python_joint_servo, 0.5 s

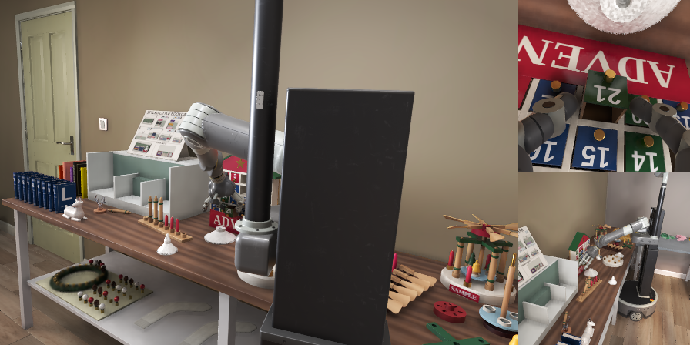R joints -85 74 -62 78 -126 -43 138, 632 476 124, 57 -10 -81, 11 99 -5, 54, tips 0 -40 175, 30 115 164, 0 38 178, -30 115 165. Torso joints 796. Base. Camera -684 -17 517, 95 27 -16, 28 -96 5
arm.servo_j([-1.484, 1.299, -1.085, 1.369, -2.197, -0.749, 2.402])
arm.gripper.move(0.054)
arm.move_thumb(0.000, -0.040, 0.175)
arm.move_index(0.030, 0.115, 0.164)
arm.move_middle(0.000, 0.038, 0.178)
arm.move_ring(-0.030, 0.115, 0.165)
torso.move(0.796)
base.move(0.000, 0.000, 0.000)

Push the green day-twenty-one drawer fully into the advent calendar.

arm.servo_j([-1.553, 1.281, -1.078, 1.420, -2.231, -0.737, 2.444])
arm.gripper.move(0.055)
arm.move_thumb(0.000, -0.040, 0.176)
arm.move_index(0.030, 0.124, 0.157)
arm.move_ring(-0.030, 0.124, 0.157)
